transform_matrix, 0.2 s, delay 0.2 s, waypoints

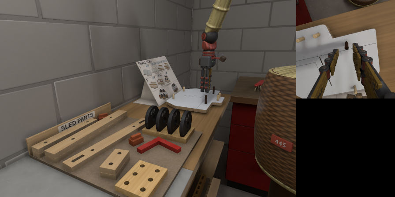R 45 -555 120, -1 -1 -100, 87 49 -1, 35. Base. Camera 707 321 390, -32 -90 -29, -94 34 -3
matrix: -0.491 0.871 -0.006 0.045 0.871 0.490 -0.008 -0.555 -0.004 -0.009 -1.000 0.120; gripper: 0.035
base: 0.000 0.000 0.000

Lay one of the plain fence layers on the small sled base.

matrix: -0.380 0.925 0.000 0.099 0.925 0.380 0.001 -0.544 0.001 0.000 -1.000 0.120; gripper: 0.057
